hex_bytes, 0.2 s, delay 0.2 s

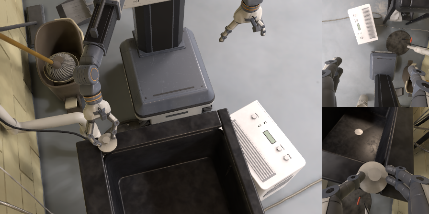R -219 1289 529, 18 77 -61, -85 -19 -50, 39, tips 0 -28 145, 12 28 146, -12 28 146. L 269 1142 865, 0 100 0, -97 0 -23, 126, tips 0 75 145, 12 -74 147, -12 -74 147. Camera 2259, -2 89 45, 100 2 0

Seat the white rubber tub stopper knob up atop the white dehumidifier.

7FF8007FF800800800BC580083F80F8007BE7FD8007BE7FD7FF800800800800800000800800800800800800800800800
